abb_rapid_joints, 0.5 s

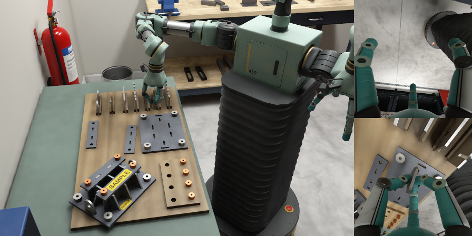R joints 97 70 -93 130 -128 112 63, 377 -338 964, 6 -5 -100, -76 65 -8, 1, tips 0 -11 145, 5 5 143, -5 5 144. L joints 142 67 -105 115 -115 145 -96, 334 360 1186, 0 0 -100, 0 -100 0, 142, tips 0 82 147, 71 -41 147, -71 -41 147. Torso joints 355. Base. Camera 1208 510 1753, -61 -53 -60, -65 76 -1
T_ROB_R: MoveAbsJ [96.5,70.1,-93.3,129.7,-127.7,111.6,63.5], vmax, fine, tool0;
T_ROB_R: g_MoveTo 1.4;
T_ROB_R: Set_thumb [0.0,-11.1,145.2];
T_ROB_R: Set_index [5.4,5.3,143.2];
T_ROB_R: Set_middle [-5.3,5.2,143.7];
T_ROB_L: MoveAbsJ [141.8,66.9,-105.0,114.5,-114.9,144.7,-96.4], vmax, fine, tool0;
T_ROB_L: g_MoveTo 142.1;
T_ROB_L: Set_thumb [0.0,82.0,146.6];
T_ROB_L: Set_index [71.1,-41.1,146.5];
T_ROB_L: Set_middle [-71.1,-41.0,146.5];
Set_torso [355.4];
Set_base [0.0,0.0,0.0];

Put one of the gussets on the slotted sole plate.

T_ROB_R: MoveAbsJ [92.5,65.6,-96.5,132.1,-130.2,106.0,73.6], vmax, fine, tool0;
T_ROB_R: g_MoveTo 7.6;
T_ROB_R: Set_thumb [0.0,6.9,135.3];
T_ROB_R: Set_index [-11.6,-6.6,130.3];
T_ROB_R: Set_middle [12.7,-6.8,129.7];
T_ROB_L: MoveAbsJ [142.5,66.7,-105.2,114.1,-115.1,145.3,-97.0], vmax, fine, tool0;
Set_torso [351.6];
